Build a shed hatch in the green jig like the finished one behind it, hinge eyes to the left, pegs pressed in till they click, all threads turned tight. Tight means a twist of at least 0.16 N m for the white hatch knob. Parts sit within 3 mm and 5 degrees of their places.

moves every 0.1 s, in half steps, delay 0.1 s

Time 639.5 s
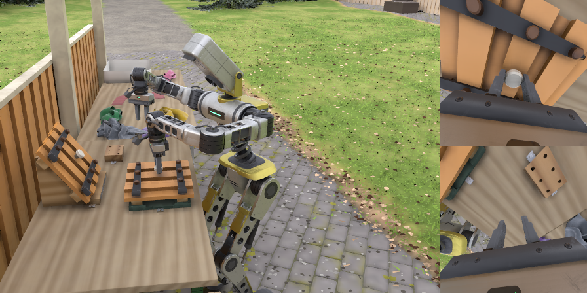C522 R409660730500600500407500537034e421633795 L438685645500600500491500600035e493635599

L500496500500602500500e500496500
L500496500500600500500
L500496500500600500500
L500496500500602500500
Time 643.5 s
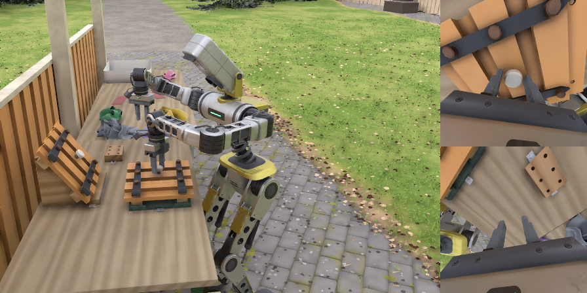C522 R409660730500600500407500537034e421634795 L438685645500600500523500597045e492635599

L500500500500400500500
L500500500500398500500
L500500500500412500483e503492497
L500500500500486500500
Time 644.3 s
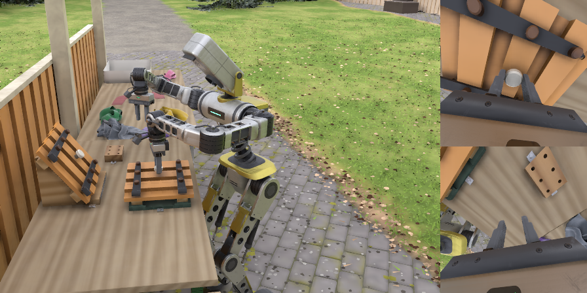C522 R409660730500600500407500537034e421633796 L438685645500600500481500598035e493635599

L500500500500602500500e500498500
L500500500500602500500
L500500500500602500500
L500500500500600500500
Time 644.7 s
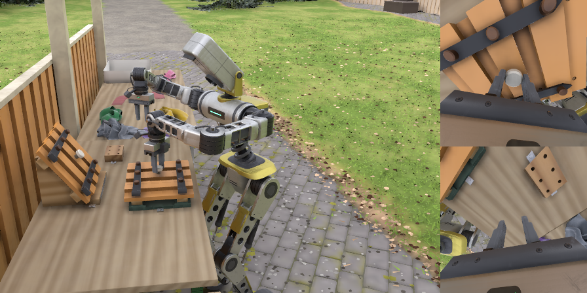C522 R409660730500600500407500537034e421633796 L438685645500600500563500577035e493636599

L500500500500600500500
L500500500500602500500e500498500
L500500500500602500500
L500500500500602500500
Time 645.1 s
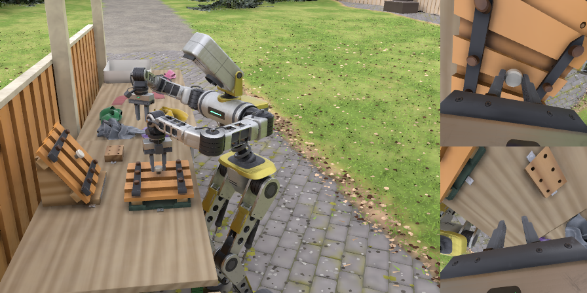C522 R409660730500600500407500537034e421633796 L438685645500600500598500521035e493636599

L500500500500602500500
L498500500500600500500
L498500500500600500500e498496502
L498500500500602500500
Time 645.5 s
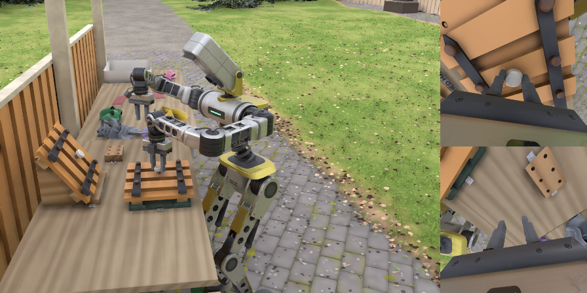C522 R409660730500600500407500537034e421633796 L438685645500600500579500439035e493636599

L498500500500602500500
L498500500500602500500
L498500500500600500500e500496500
L498500500500600500500
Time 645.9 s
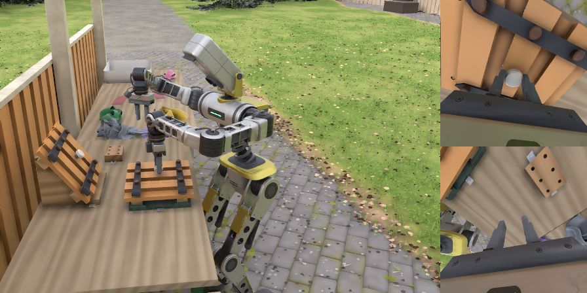C522 R409660730500600500407500537034e421633795 L438685645500600500513500401035e493637599

L498500500500594502500
L498500500500560502500
hold
hold
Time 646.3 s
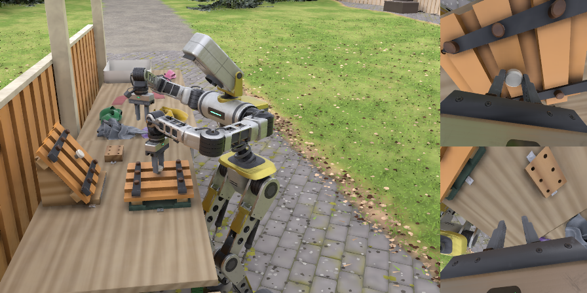C522 R409660730500600500407500537034e421633796 L438685645500600500460500408035e493637599

L498500500500500500500
hold
L498500500500492500510
L498500500500456500500
L498500500500418500500
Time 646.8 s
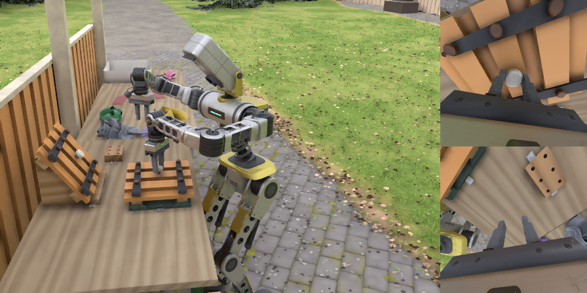C522 R409660730500600500407500537034e421633796 L438685645500600500466500406045e492637599

L500500500500402500500e500496500
L500500500500400500500
L500500500498400500500
L502502500500398500500e500496500
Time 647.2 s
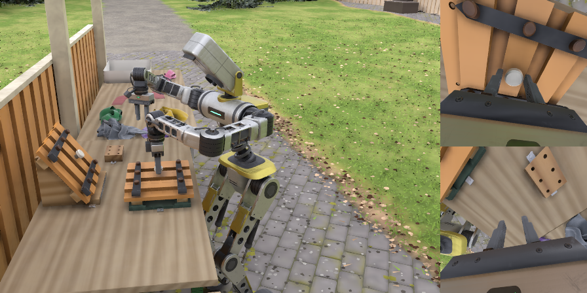C522 R409660730500600500407500537034e421633796 L437685645500600500538500407045e492637599

L500500502500398500500
L500500500500398500500
L500500500500400500500
Re500502500 L500500500500400500500e502494500
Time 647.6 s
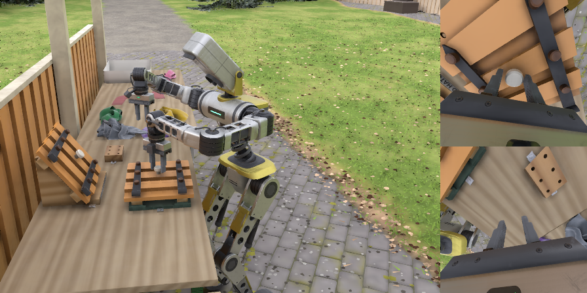C522 R409660730500600500407500537034e421633796 L438685645500600500592500460045e492637599

L500500500500398500500
L500500500500398500500
L500500500500400500500
L500500500500400500500e500496500
